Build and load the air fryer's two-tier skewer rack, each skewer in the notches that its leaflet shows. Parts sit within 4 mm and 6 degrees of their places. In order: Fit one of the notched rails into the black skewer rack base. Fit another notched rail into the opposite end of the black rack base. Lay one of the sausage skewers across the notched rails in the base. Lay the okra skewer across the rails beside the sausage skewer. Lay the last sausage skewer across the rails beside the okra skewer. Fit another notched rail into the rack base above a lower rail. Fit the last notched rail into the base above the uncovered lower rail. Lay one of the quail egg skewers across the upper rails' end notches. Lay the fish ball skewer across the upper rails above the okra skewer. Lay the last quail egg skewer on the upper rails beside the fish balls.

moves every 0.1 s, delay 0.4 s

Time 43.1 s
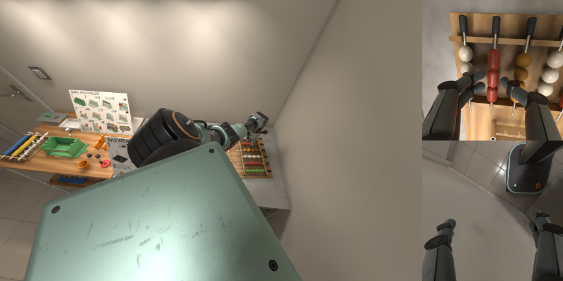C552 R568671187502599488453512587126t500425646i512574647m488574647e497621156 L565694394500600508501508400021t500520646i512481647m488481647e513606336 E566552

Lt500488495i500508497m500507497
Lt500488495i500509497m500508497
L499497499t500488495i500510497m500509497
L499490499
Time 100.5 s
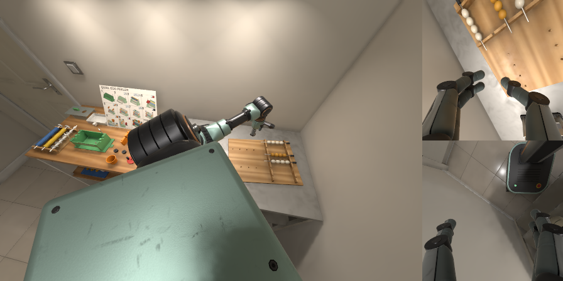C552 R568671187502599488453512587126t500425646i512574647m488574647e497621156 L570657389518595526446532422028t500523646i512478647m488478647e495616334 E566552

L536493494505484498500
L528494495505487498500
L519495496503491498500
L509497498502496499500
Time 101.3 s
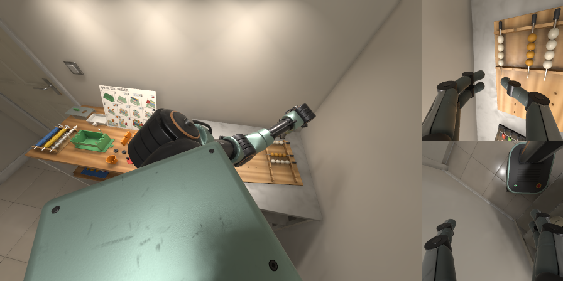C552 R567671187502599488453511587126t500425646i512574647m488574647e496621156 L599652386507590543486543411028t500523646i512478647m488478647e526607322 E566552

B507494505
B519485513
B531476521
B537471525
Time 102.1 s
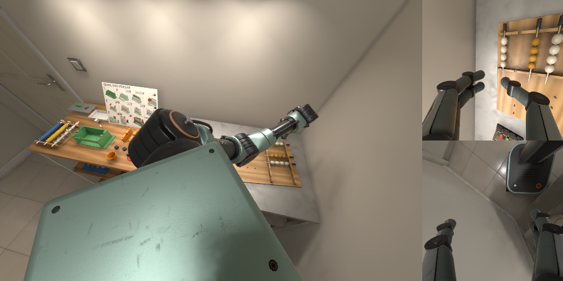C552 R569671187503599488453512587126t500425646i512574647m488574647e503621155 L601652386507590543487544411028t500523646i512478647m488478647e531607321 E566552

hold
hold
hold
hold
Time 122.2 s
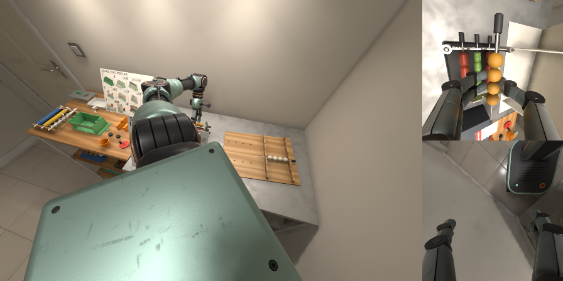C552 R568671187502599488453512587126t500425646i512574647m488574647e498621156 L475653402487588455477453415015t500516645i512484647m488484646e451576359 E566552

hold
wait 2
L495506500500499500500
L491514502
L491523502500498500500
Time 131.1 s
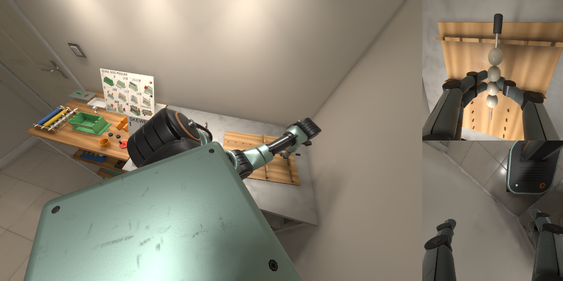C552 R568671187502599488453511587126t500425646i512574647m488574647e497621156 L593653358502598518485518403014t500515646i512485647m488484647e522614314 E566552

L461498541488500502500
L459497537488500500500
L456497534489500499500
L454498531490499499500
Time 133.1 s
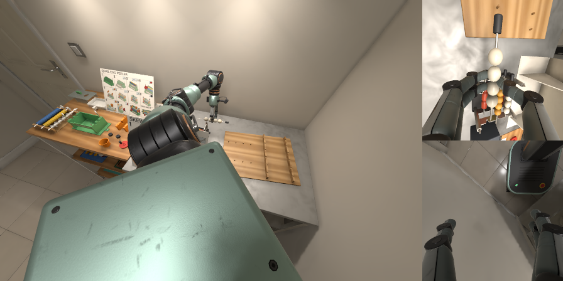C552 R568671187502599488453512587126t500425646i512574647m488574647e498621155 L496652408495592462478462410014t500515646i512485647m488484647e463584359 E566552

L491499500500501501500
hold
hold
L500498498
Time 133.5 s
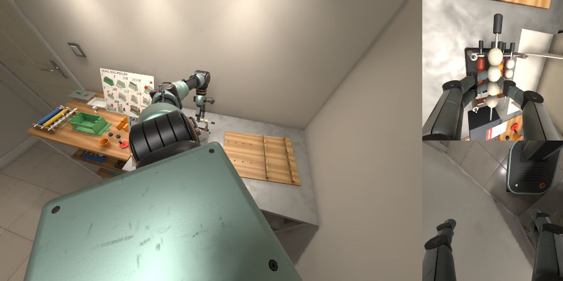C552 R568671187502599488453512587126t500425646i512574647m488574647e498621155 L478652410490592462476461411014t500515646i512485647m488484647e457580360 E566552

hold
hold
hold
hold
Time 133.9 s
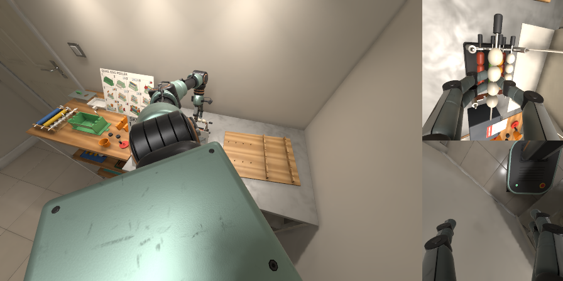C552 R568671187502599488453512587126t500425646i512574647m488574647e498621155 L478653410490592462476461411014t500515646i512485647m488484647e457580360 E566552

hold
L500498498
Lt500489496i500511496m500509497
L500498498
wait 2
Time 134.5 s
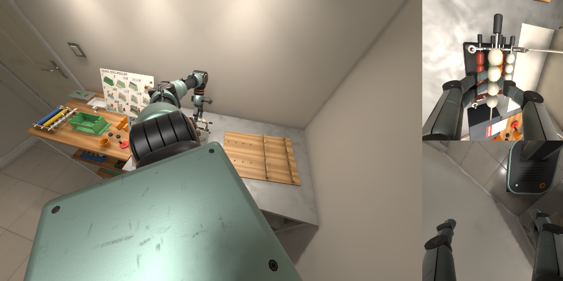C552 R568671187502599488453512587126t500425646i512574647m488574647e498621155 L478652410490592462476461411014t500515646i512485647m488484647e457580360 E566552

L495506500500499499500
L490514502500498498500
L490522502500498498500
L492527501500499498500
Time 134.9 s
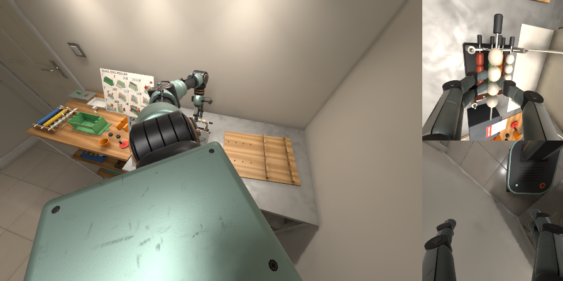C552 R568671187502599488453512587126t500425646i512574647m488574647e498621156 L478652410490592462476461411014t500515646i512485647m488484647e457580360 E566552

L496525500
L499516499500500500500
L500507498
hold
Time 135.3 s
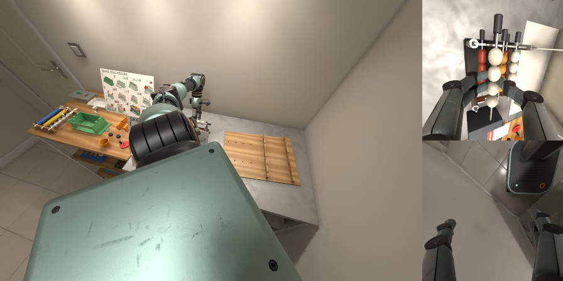C552 R568671187502599488453512587126t500425646i512574647m488574647e498621156 L474660411493592461477461411014t500515646i512485647m488484647e462585359 E566552

hold
hold
Lt500492497i500508497m500507498
Lt500497499i500503499m500502499
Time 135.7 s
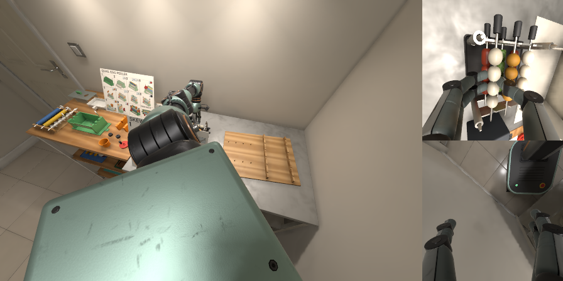C552 R568671187502599488453512587126t500425646i512574647m488574647e498621155 L474667411494592461477461411013t500515646i512485647m488485647e467587359 E566552

Lt500501500i500499500m500499500
Lt500502500i500498500m500498500
Lt500503500i500496500m500497500
Lt500504500i500496500m500496500
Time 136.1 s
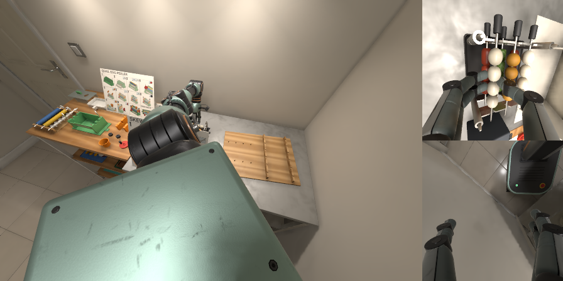C552 R568671187502599488453512587126t500425646i512574647m488574647e498621156 L474667411493592461477461411014t500516646i512485647m488484647e467587359 E566552

Lm500497500
Lm500499500
Li500500499
Lt500500499
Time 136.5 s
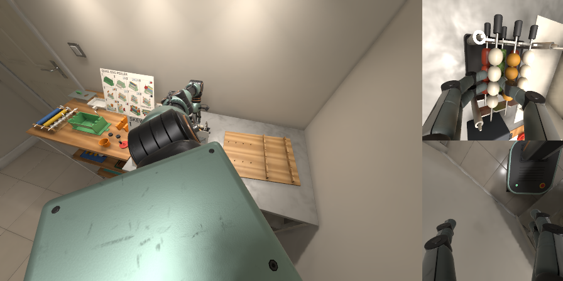C552 R568671187502599488453512587126t500425646i512574647m488574647e498621156 L474666411494592461477461411020t500519646i512481647m488481647e467587359 E566552

L500497499
L500491502
L500483504
L502473503
L505466500t500504500i500495500m500496500
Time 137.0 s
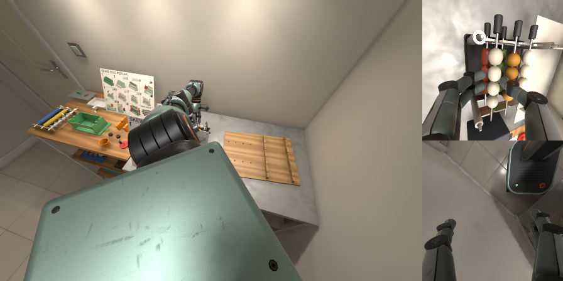C552 R568671187502599488453512587126t500425646i512574647m488574647e498621156 L474666411494592461477461411023t500521646i512480646m488480647e467587359 E566552

L515463495t500513500i500487500m500487500
L527465490t500518500i500482500m500482500
L536470487
L540476487
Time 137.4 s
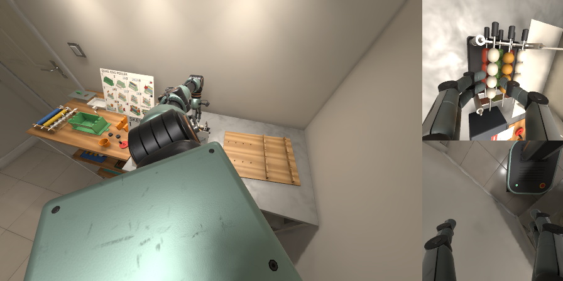C552 R568671187502599488453512587126t500425646i512574647m488574647e498621155 L475656413493592461477461411024t500521645i512480646m488480647e462582360 E566552

L539480488
L532484490
L522488492
L513492495
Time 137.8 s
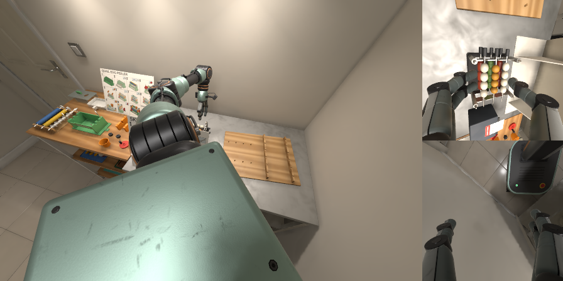C552 R568671187502599488453512587126t500425646i512574647m488574647e498621156 L490643409493592462477461411058t500538645i512463646m488463647e458578361 E566552

L505496497
hold
hold
hold
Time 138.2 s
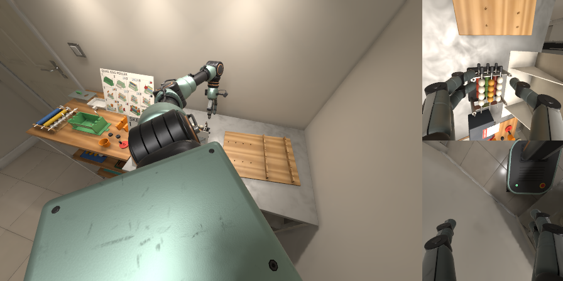C552 R568671187502599488453512587126t500425646i512574647m488574647e498621156 L500638406493592461477461411060t500539645i512462646m488462647e462580361 E566552

hold
hold
hold
hold
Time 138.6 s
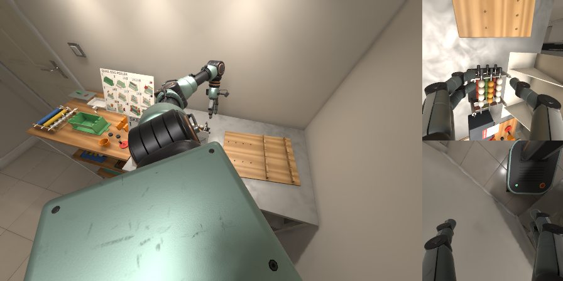C552 R568671187502599488453512587126t500425646i512574647m488574647e498621156 L500638406494592461477461411060t500539645i512462646m488462647e462580361 E566552

hold
hold
hold
hold
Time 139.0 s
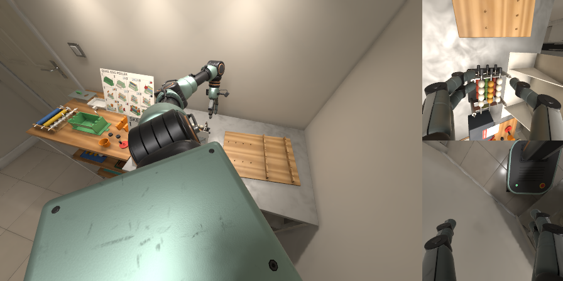C552 R568671187502599488453512587126t500425646i512574647m488574647e498621156 L500638406494592461477461411060t500539645i512462646m488462647e462580361 E566552

done
